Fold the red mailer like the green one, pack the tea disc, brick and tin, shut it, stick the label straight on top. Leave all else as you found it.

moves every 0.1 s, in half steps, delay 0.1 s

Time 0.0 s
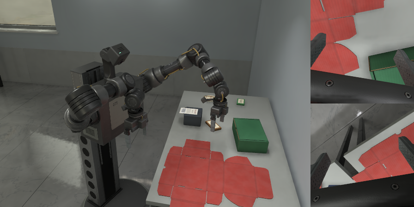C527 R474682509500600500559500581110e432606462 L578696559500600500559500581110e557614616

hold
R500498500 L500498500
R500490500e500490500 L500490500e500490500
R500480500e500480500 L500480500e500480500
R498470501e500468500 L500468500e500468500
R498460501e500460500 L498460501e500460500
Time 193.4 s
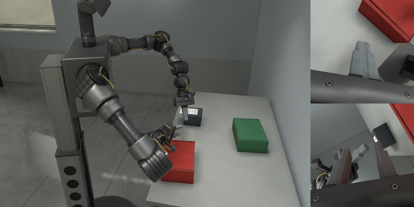C527 R527692546568523570470595497036e494658440 L538696577508587451405492469000e507605659

hold
hold
L495494528498470508535
L493492558494442514500
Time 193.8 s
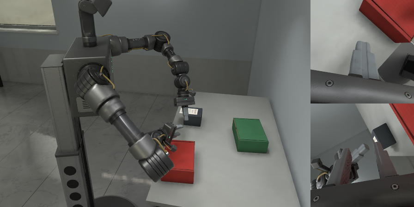C527 R528692547568523570470595497036e494658440 L539697577508587451405492469000e507605659

L490492583494422519500
L489490585493422520500
L489490581492422518500
L490490578489422517500e449500561
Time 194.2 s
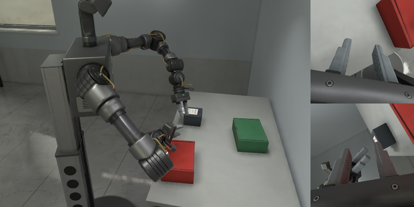C527 R528692547568523570470595497036e494658440 L537695591520586454429480432035e499606672

L490492578486420517500
L492490582483420516500
L489492581483422514500
L490490583480424513500
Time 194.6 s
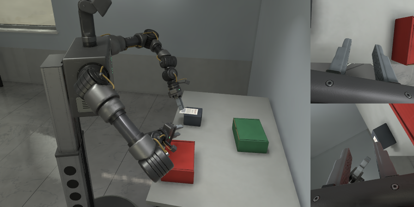C527 R528692546568523570470595497036e494658440 L536693606533586460475467409035e488607685

L489490581478424510500
L491488580475422509500e433502549
L489490581473422508500e433498545
L489488581469424505500
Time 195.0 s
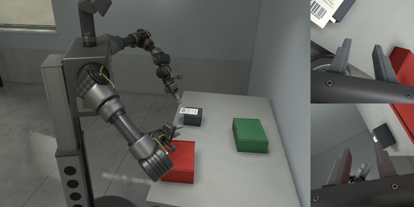C527 R528692547568523570470595497036e494658440 L534691622545583469525454415035e475608695

L489490581468426504500
L489490581465426503500
L490488583465426503500
L489490576467432502500
